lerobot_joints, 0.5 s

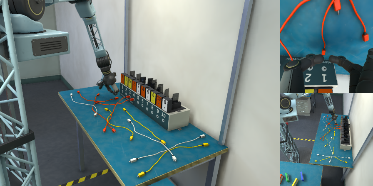R joints -28 79 -9 83 -20 0 -30, 791 252 855, 34 0 -94, 18 98 7, 13, tips 0 -19 158, 30 125 157, 0 17 160, -30 125 157. Torso joints 843. Camera -370 -868 1493, 74 56 -37, 61 -79 4
{"j1.pos": -28.4, "j2.pos": 79.2, "j3.pos": -9.4, "j4.pos": 83.1, "j5.pos": -20.4, "j6.pos": 0.0, "j7.pos": -30.3, "grip.pos": 8, "thumb_x.pos": 0.0, "thumb_y.pos": -19.2, "thumb_z.pos": 157.6, "index_x.pos": 30.3, "index_y.pos": 124.9, "index_z.pos": 156.7, "middle_x.pos": 0.0, "middle_y.pos": 16.9, "middle_z.pos": 160.0, "ring_x.pos": -30.3, "ring_y.pos": 125.1, "ring_z.pos": 156.6, "t1.pos": 842.7}

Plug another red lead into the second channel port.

{"j1.pos": -26.3, "j2.pos": 80.5, "j3.pos": -7.1, "j4.pos": 80.7, "j5.pos": -21.2, "j6.pos": 2.5, "j7.pos": -31.0, "grip.pos": 8, "thumb_x.pos": 0.0, "thumb_y.pos": -19.5, "thumb_z.pos": 158.0, "index_x.pos": 30.3, "index_y.pos": 125.1, "index_z.pos": 156.5, "middle_x.pos": 0.0, "middle_y.pos": 16.7, "middle_z.pos": 159.8, "ring_x.pos": -30.3, "ring_y.pos": 124.6, "ring_z.pos": 156.9, "t1.pos": 842.8}
